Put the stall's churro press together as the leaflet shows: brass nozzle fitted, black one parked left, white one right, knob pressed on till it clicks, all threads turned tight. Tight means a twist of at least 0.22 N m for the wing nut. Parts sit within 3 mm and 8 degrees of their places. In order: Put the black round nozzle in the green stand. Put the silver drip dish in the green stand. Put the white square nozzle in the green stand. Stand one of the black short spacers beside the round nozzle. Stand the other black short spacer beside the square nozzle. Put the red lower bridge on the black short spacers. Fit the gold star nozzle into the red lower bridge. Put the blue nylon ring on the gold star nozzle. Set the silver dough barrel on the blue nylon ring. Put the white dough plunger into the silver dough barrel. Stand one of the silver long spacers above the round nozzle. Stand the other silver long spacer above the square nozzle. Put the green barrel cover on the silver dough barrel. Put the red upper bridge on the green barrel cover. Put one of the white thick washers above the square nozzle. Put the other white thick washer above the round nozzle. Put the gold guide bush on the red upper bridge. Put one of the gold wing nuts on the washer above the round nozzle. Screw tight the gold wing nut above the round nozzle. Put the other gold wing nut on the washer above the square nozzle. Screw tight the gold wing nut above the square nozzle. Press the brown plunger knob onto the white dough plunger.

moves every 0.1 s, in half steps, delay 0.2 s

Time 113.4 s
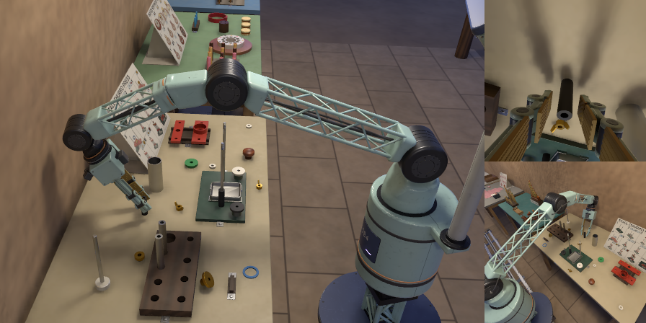C535 R425783591549587512477500597044e494667583

R499500498500500500462
hold
hold
R501494502
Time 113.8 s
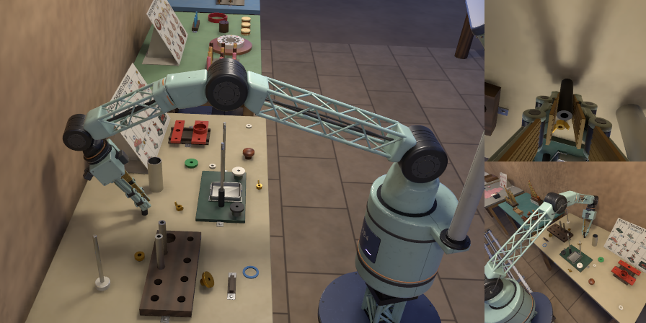C535 R425783591548587512477500597021e494667583

R501482502
R508458506
R520434511
R535416521
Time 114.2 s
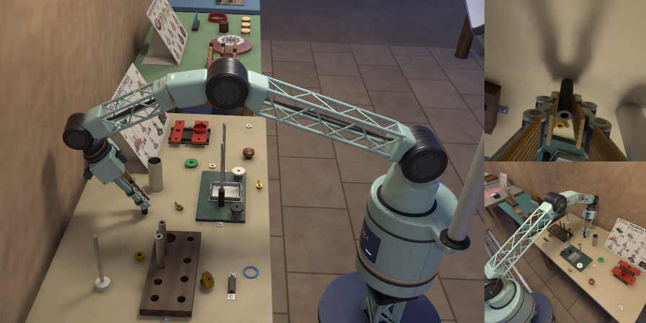C535 R425781591548587512477500597020e495664583

R549412531
R560414540
R567416542
R570418544
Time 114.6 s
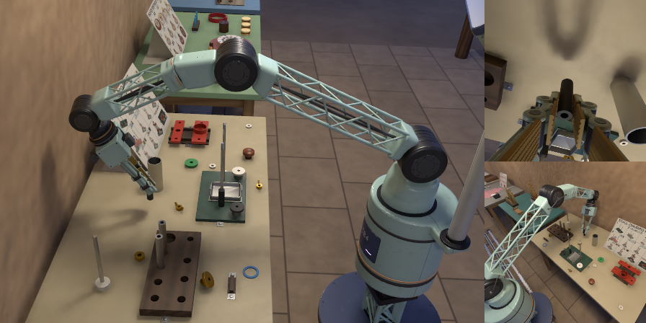C535 R432766595547587512476499597020e502650585

R570418544
R570420544
R570420544
R570420544
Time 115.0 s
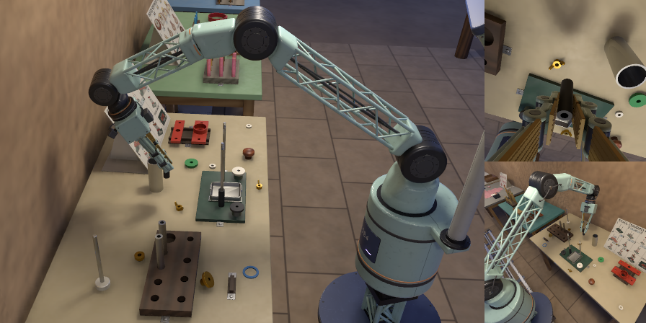C535 R446749604547588512477500597020e515629591

R568418544
R568420544
R570420544
R570420544
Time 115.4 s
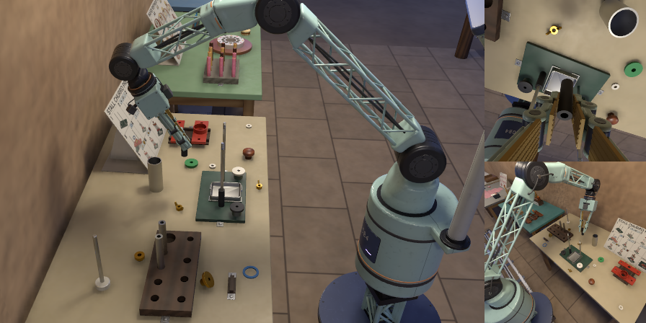C535 R461733613547588512477500597020e529612595

R570420546
R568426544
R568430544
R562442540
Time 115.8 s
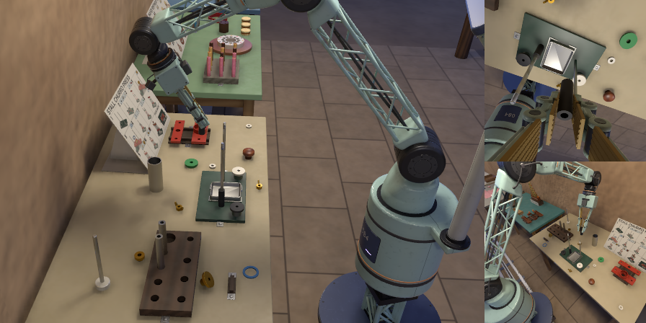C535 R475716622547588511477500597020e544598599

R552454534
R539470526
R525482515
R514492511
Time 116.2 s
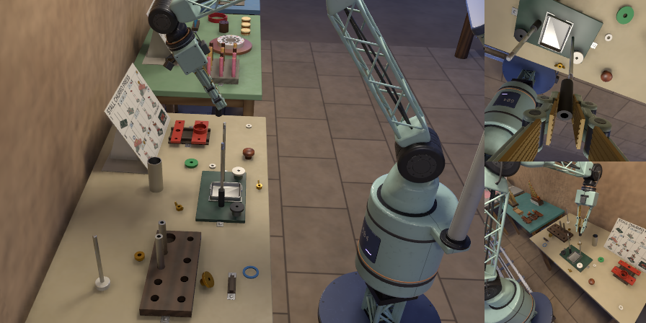C535 R488704631547588511477500597020e557589602

hold
hold
hold
R502510499
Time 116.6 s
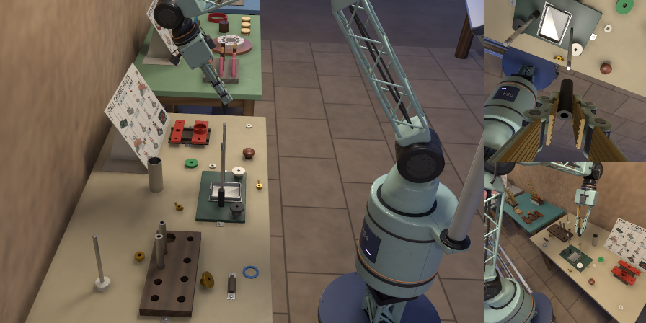C535 R492702633548587512477500597020e560587603

R502520499
R500536500
R498544501
R498544501
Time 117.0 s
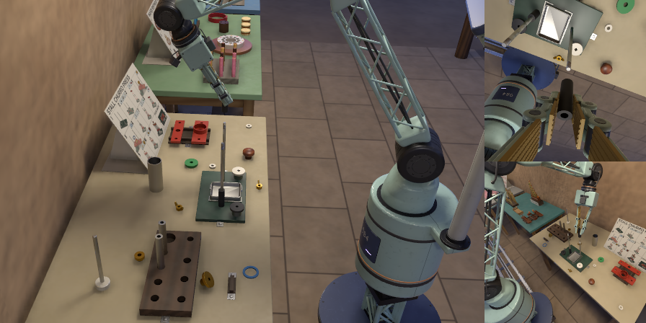C535 R492704633549587512477500597020e559588603

R500532500
R499522498
R500514500
R500512500
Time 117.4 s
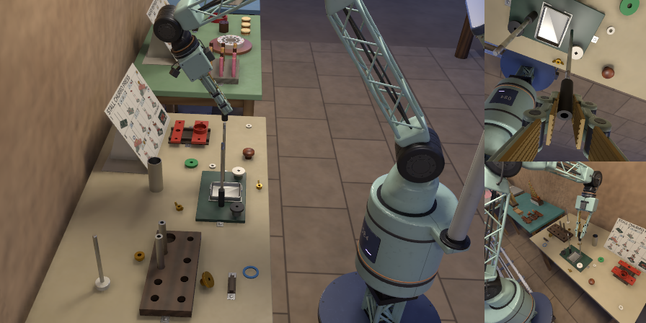C535 R492712633549586512477500597020e556590603

R500510500
hold
hold
hold
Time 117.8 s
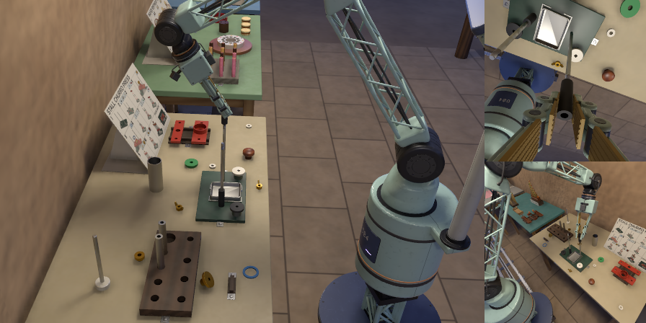C535 R492715633549587512477500597020e555590603

R500514500
R500528500
R500548500
R500558500
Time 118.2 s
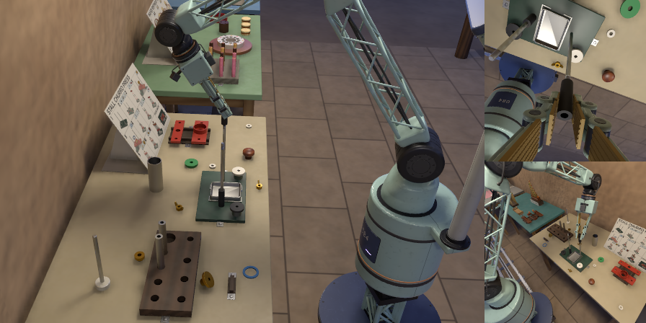C535 R492716633548587512477500597020e555591603

R500566500
R500564500
R500564500
R500564500
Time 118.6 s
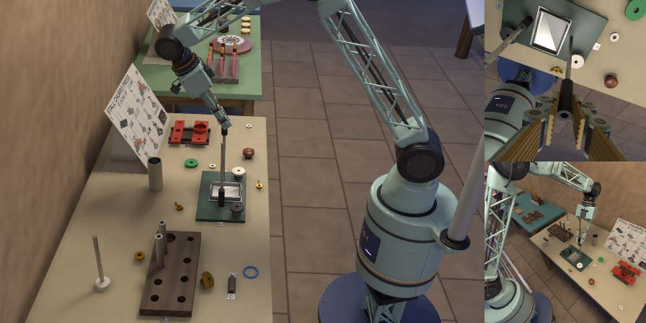C535 R492728633550586512477500597020e550594604

R500564500
R498564501
R500564500
R500566500
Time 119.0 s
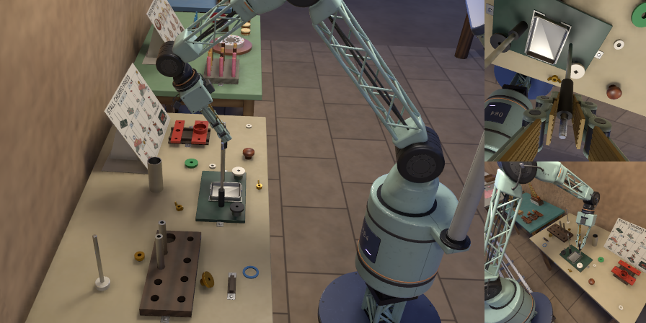C535 R492741633549586512477500597020e544599605

R500564500
R500564500
R499564498
R499564498
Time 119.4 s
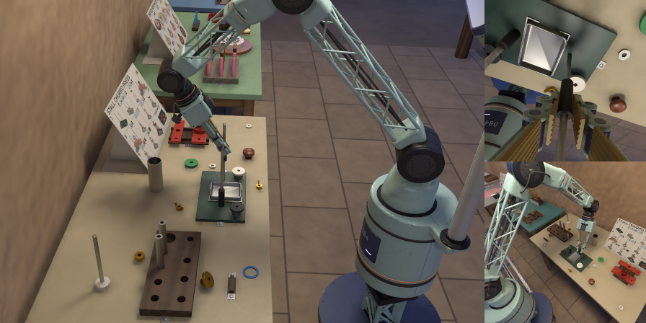C535 R492755633549586512477500597020e538605607

R500564500
R498564501
R500556500
R500544500
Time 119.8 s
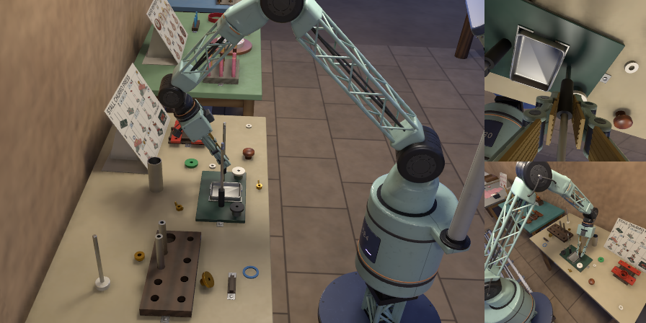C535 R492769633549586512477500597020e531611608

R500530500
R500520500
hold
R500502500
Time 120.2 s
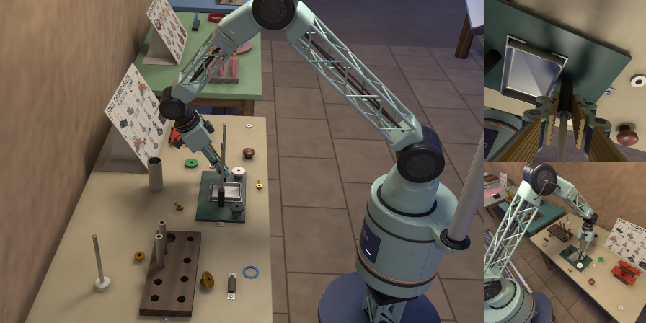C535 R492779633549586512477500597020e526617609

hold
hold
R500502500500500500513
hold
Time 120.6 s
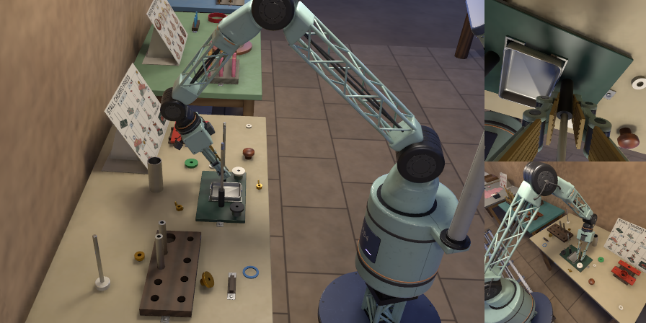C535 R492780633549587512477500597020e526617609

hold
hold
R498492501
R498480501
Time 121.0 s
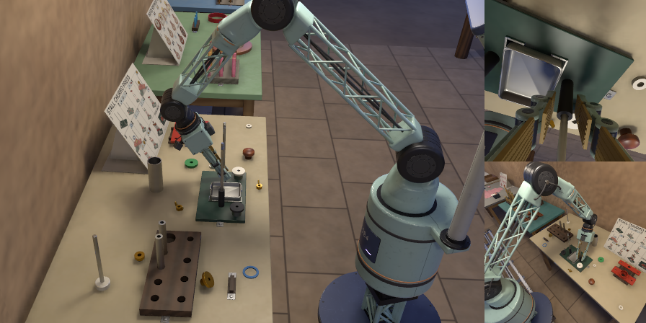C535 R492780633549587512477500597034e526617609

R500458500
R500436500
R491426498
R475432495
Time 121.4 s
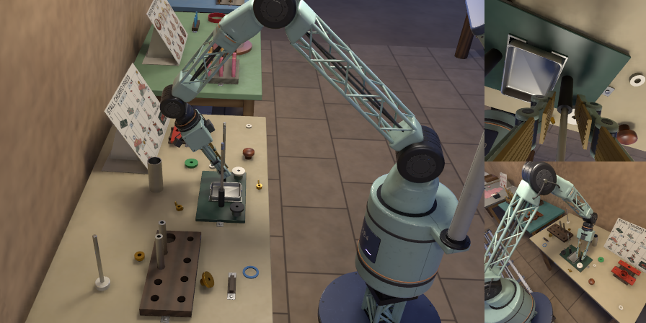C535 R492776633548587512477500597034e528614608

R460454491499498498500
R443480490
R434500503500492500540
R435508526497484505540
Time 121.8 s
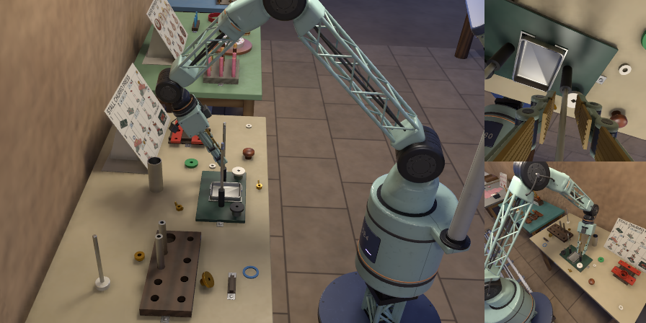C535 R487762632547587512476500597034e533609606

R445508548497474509539
R451510567496468514500
R458510575496464516500
R463508580494464516500
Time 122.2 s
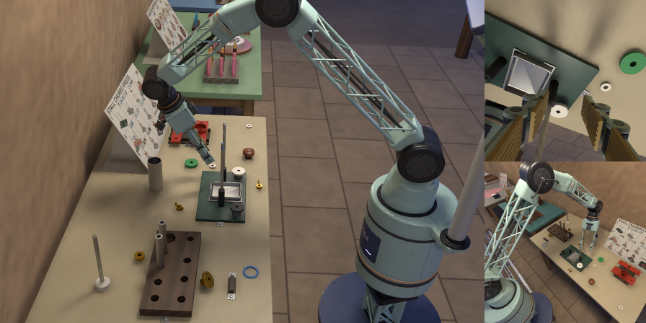C535 R474762637544589515466501594062e529614607

R465506579494462514500
R470506582494462514500
R475508583492462515500
R482508585492464515500
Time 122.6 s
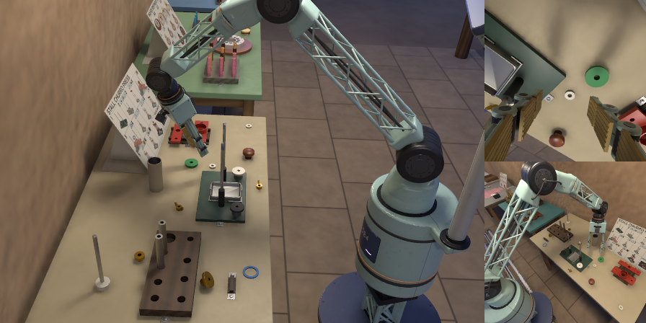C535 R466764653532593520444502582075e531613614

R486508586492464515500
R488506585491462513500
R491506588491462511500
R495508589488464510500
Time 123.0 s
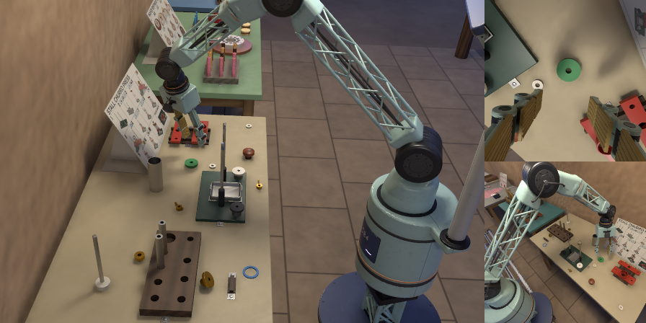C535 R462765670518596519424502565075e535611624

R502508591488464510500
R507508592488464510500
R511508591488466508500
R514508590488466508500
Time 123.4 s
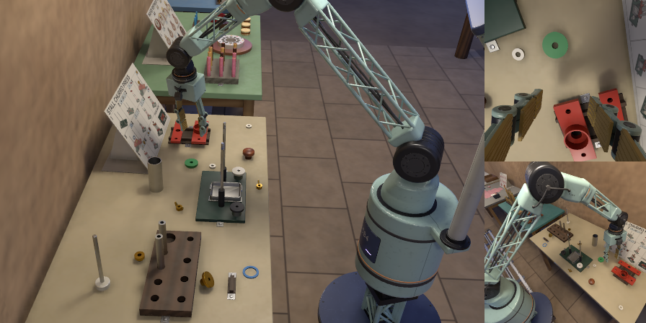C535 R461766688508599514409502542075e540612636

R515508583489468505500
R514506573491472505500
R512506559492478502500
R510504547494484502500
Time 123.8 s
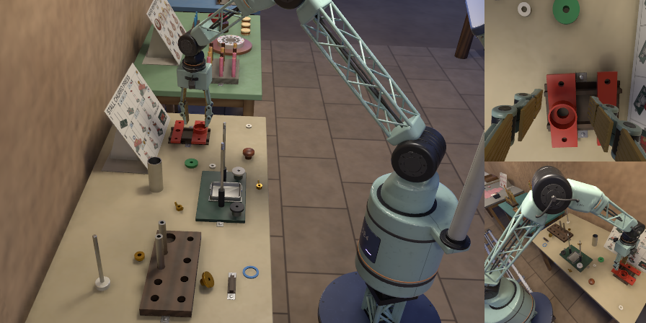C535 R464767707502600506402501519075e544615650

R506502534496488501500
R503502522498492501500
R502502512500496500500
hold
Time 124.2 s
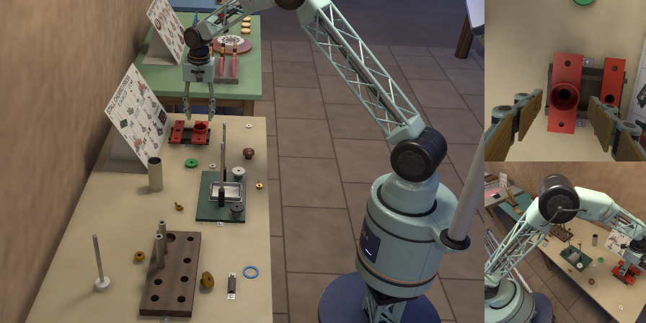C535 R466768717500600500400500505075e546619659

hold
hold
R500510500
R500526500
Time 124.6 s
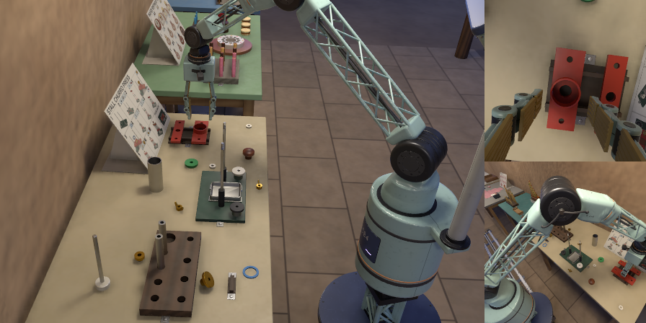C535 R466769719500600500400500503075e546620660

R500548500500498500500
R500560500
R501558502
R500546500
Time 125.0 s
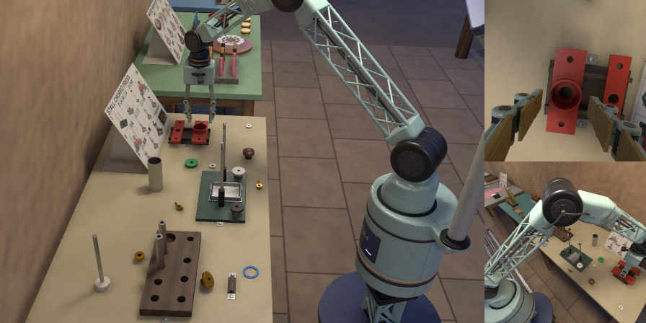C535 R466774719500600500400500503075e544622661

R500530500
R500522500
R500512500
hold
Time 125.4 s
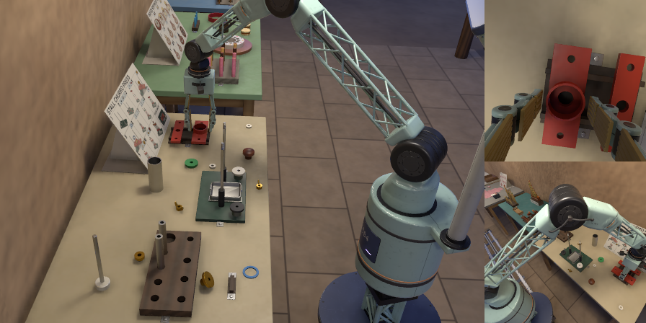C535 R466784719501600500400501502075e541627663

hold
R500500500
R500500500500500500460
R500500500500500500460
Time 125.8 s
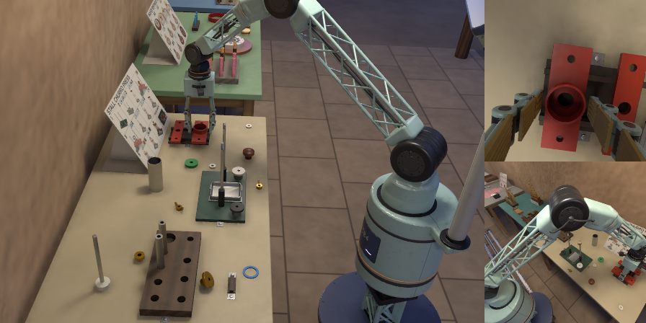C535 R466785719500600500400500502075e541628664

R500500500500500500460
R500500500500500500460
R500500500500500500490
R500500500500500500490
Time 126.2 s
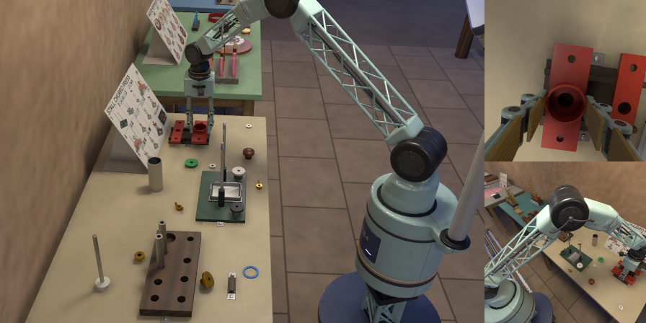C535 R466785719500600500400500502058e541628664

R500498500500500500490
R502488499
R501472498
R504444486
R506422471
R511408453
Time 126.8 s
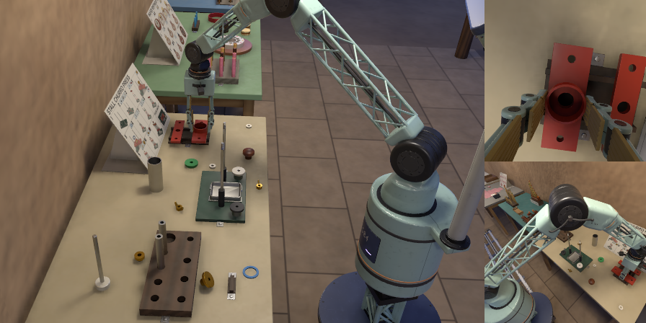C535 R466783718500600500400500502058e542626663

R517408438
R519414430
R519414425
R521416423
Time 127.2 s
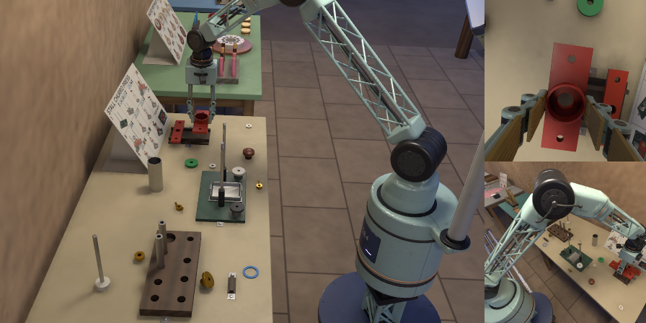C535 R468766710499600501400499502058e548613654

R521416423
R521418423
R521418423
R519418423
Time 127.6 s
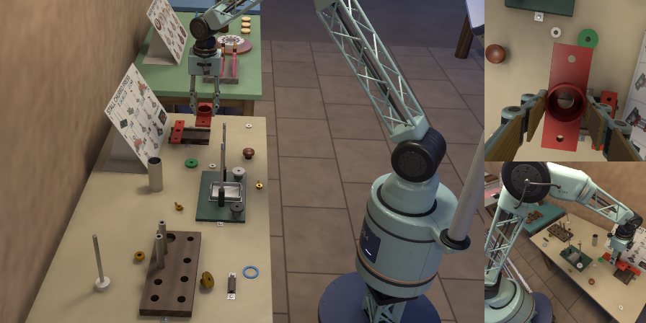C535 R472749694499600502400499502058e558599641

R519418423
R519418423
R521420423
R521426416
